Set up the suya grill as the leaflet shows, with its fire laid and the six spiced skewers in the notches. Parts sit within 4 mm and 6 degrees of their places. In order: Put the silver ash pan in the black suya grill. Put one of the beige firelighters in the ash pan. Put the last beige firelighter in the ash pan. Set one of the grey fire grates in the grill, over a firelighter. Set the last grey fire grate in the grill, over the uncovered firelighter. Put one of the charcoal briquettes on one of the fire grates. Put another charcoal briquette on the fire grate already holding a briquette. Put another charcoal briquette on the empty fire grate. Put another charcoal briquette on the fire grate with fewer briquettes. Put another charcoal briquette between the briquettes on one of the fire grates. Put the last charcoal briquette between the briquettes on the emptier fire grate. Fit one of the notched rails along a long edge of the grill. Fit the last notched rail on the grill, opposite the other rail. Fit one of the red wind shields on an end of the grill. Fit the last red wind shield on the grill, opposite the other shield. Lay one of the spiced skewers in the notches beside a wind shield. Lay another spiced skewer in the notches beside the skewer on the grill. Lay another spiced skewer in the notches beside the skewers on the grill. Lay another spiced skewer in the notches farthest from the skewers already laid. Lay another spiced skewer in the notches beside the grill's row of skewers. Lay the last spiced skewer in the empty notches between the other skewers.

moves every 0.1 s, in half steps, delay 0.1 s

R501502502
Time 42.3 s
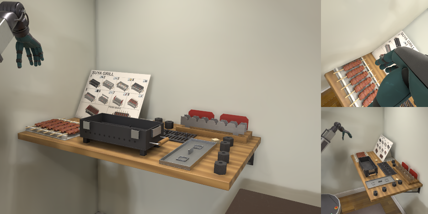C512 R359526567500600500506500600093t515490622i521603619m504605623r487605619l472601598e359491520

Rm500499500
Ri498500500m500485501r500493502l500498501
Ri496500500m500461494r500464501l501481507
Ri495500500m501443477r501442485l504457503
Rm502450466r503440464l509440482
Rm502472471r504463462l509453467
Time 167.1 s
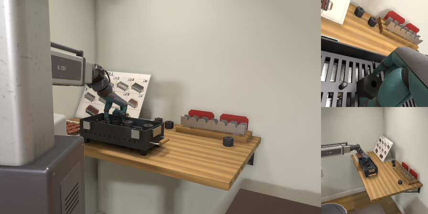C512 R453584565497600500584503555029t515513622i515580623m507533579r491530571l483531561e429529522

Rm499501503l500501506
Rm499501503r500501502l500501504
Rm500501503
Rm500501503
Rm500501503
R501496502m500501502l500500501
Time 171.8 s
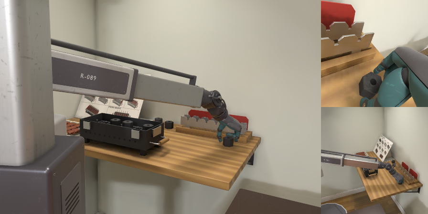C512 R575602568497596528599500511032t515512622i515583623m506536587r492532578l482532570e532550530

Rt500502500
Rt500506500i500497500
Rt500505500
Ri500497500
Ri500497500
Ri500497500
Rt500501500i500496500
Rt500502500i500496500
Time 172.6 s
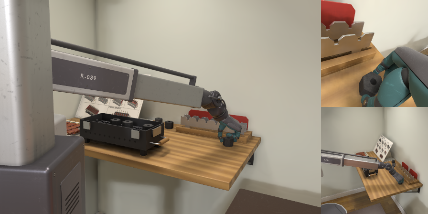C512 R575602568497596528599500511024t515518622i515578623m506536587r492532578l482532570e532550530

Rt500502500i500495500
Rt500503500i500494500
Rt500504500i500494500
Rt500501500i500497500
Rt501507498i501492499m500500499r500499499l500500499
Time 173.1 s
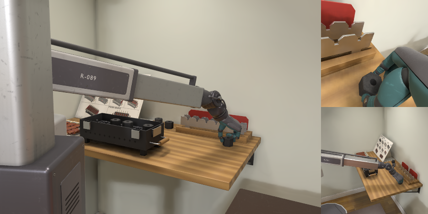C512 R575602568497596528599500511019t515520622i515572623m506536587r492532578l482532570e532550530

Rt501513497i502486498m500498496r500499496l501500497
Rt501517496i502483497m500498496l502499496
Rt501517496m500498496r500499496l502500496
Rt502518496i502484497m500498496r500499496l502499496
Rm500498496r500499496l501499496
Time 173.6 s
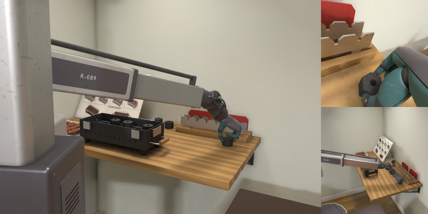C512 R575602568497596528599500511017t515520622i515570623m507534582r492530574l483531565e532550530

Rm500499496r500499496l501499496
R500500500t501517496m500499496r500499496l501499496
R500490500m500499496r500499496
R498476501m500499496r500499496l500500498
R491458502m500499496r500499496
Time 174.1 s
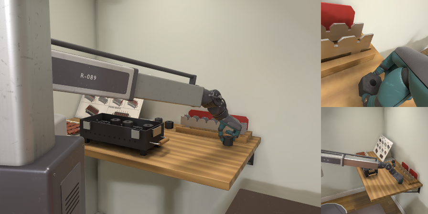C512 R575600568497596528599500511016t515520622i516570623m507532576r492529569l484530559e532549530

R481442502500498500500
R460432501500496500500t502517496m500500497r500500497l500501499
R437428504500494500500
R417440507500492500500
R407456507500490500500m500501498r499501498
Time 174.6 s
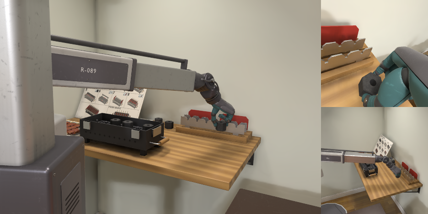C512 R564583568497596528599499515015t515520622i516570623m507532571r492528565l483531557e524534529

R401470506500490500500
R395476506498490501500
R394484507498490501500
R394490507501488502500
R395490506501488502500
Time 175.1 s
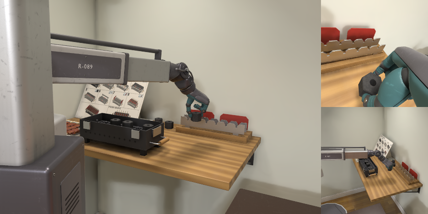C512 R536575570495596527597499523016t515520622i516570623m507533570r492529565l483531557e500526527

R394490507498490501500
R394490507498490501500
R394490507500488503500
R395490506500488503500
R394490507500490500500
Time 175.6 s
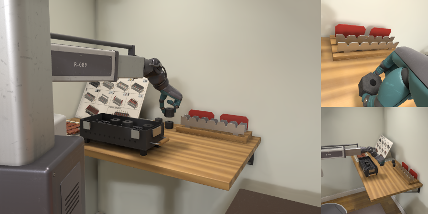C512 R507571571491596526594499533016t515520622i516570623m507533570r492529565l483531557e477523524

R395490508500490500500
R397490507498488501500
R395490506500488503500
R394490507500490503500
R394490507498490501500
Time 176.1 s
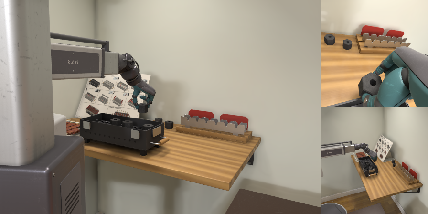C512 R478568573489596525591499542016t515520622i516570623m507533570r492529565l483531557e454520522

R394490507500488500500
R395492506501488502500
R397496507500490503500
R395502508498490501500t503517496r500500498
R397510507498492501500
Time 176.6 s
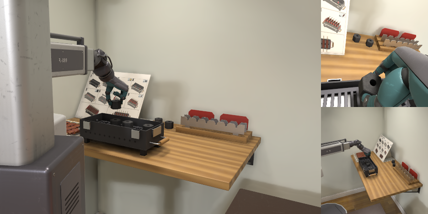C512 R449565574487596524586499551016t515520622i516570623m507533570r492529565l483531557e431517521

R408526506500494503500
R428540505501496502500
R460540504
R486534501
R498520501
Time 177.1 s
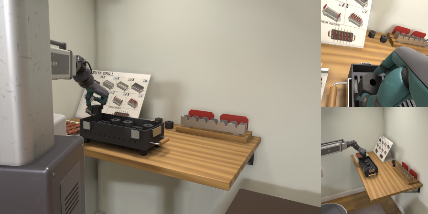C512 R430573576486596524584499554016t516520622i516570623m507533570r492529564l483531557e415523521

R500508500
hold
hold
R505510503498498504500
R508520504498498507500
R507528502497498505500
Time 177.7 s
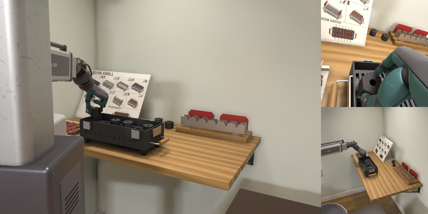C512 R430575576484596523584501555016t516520622i516570623m507533570r492529564l483531557e415525521

R503532500
R500530500
R500524500t501518495
R500520500
R500516500
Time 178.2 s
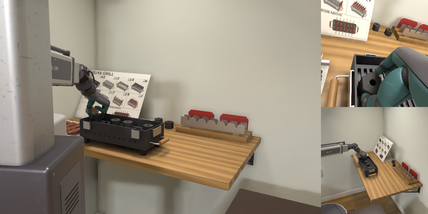C512 R430582576482596521583503555016t516520622i516570623m507533570r492529564l483531557e417530522

R501510502
hold
hold
hold
R500502500t500509498i500492499r500500499
Rt500500501i500501500r500500501l500500501
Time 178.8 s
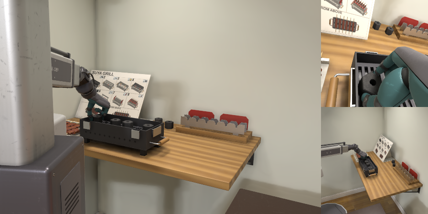C512 R430584576482596521583503555016t516520622i516570623m507533570r492529564l483531557e417532523

Rt500499500r499500500l499500500
Rr500500499l501500500
Rt500499499i501500500r500500499l501500500
Ri500501500
Rt500496500i500505500m500500501r500500501l500500501
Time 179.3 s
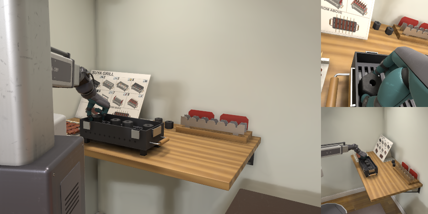C512 R430584576482596521583503555019t515518622i516572623m507533570r492529565l483531556e417532522

Rt500494500i499509500m500500503r500500503l500501505
Rt500496500m500502511r499502509l500500505
Rt500499500m500502509l500501509
Rt500501500i500501500r500501506l500500505
Rm500501503r500501504l499501505
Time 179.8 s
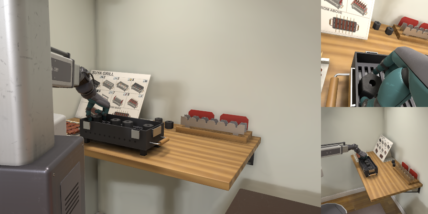C512 R430584576482596521583503555029t515514622i515581623m507534579r491530573l483531564e417532522

Rm500501503r500501503l499501504
Rm500501503r500501503l500501505
Rm499501503
R500496500m499501503
R500484500m500501503
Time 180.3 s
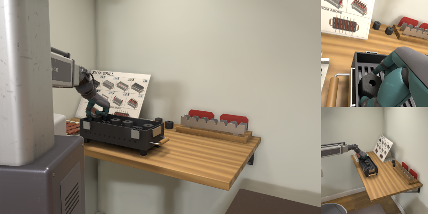C512 R430584576482596521583503555029t515514622i515581623m506535583r492531578l482532570e417532522

R506468501t500498500i500502500
R511450501m500500502
R532446505500496500500
R561456510499494498500m500500501
R585472515496490495500
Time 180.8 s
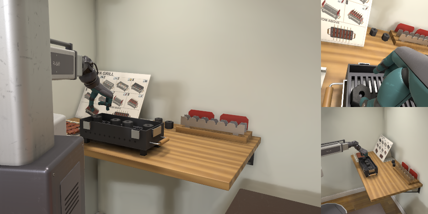C512 R436572576482596521582503557032t515512622i515583623m506536587r492531579l482532570e420523522

R598488518495486494500
R602500517495484494500
R602506517495482494500
R601510515495482494500
R599514516495484494500
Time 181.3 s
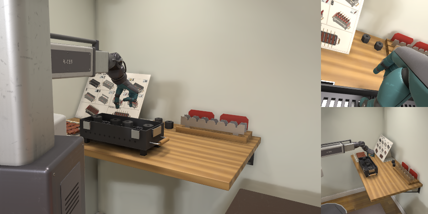C512 R462570581484598513573503568032t515512622i515583623m506536587r492531579l482532570e443519528

R599516516497484492500
R599514516497484492500
R601514515497484492500
R601516515497484492500
R599516516497484492500
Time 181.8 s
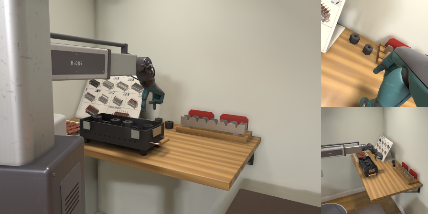C512 R490573585488599507561502579032t515512622i515583623m506536587r492531579l482532570e469522534

R600514518495484491500
R599516516497484490500
R599518516498482491500
R595522515498484494500
R587524513498486494500
